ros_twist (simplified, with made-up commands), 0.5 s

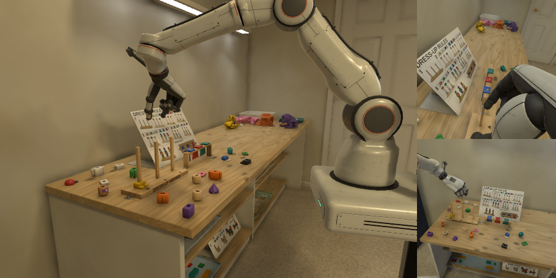R 754 -166 283, 41 -17 -89, -38 -92 0, 31, tips 21 30 176, 21 104 178, 9 62 105, -14 57 93, -31 56 85. Base. Camera 320 806 415, 22 -95 -21, -97 -23 0

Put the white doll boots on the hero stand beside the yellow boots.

twist: {linear: {x: 0.001, y: 0.000, z: -0.001}, angular: {x: 0.00, y: 0.00, z: 0.00}}
gripper: {position: 0.031}
thumb: {thumb_x: 0.000, thumb_y: 0.000, thumb_z: 0.000}
index: {index_x: 0.000, index_y: 0.000, index_z: 0.000}
middle: {middle_x: 0.000, middle_y: 0.000, middle_z: 0.000}
ring: {ring_x: 0.000, ring_y: 0.000, ring_z: 0.000}
little: {little_x: 0.000, little_y: 0.000, little_z: 0.000}
cmd_vel: {linear: {x: 0.264, y: -0.072}, angular: {z: -0.364}}
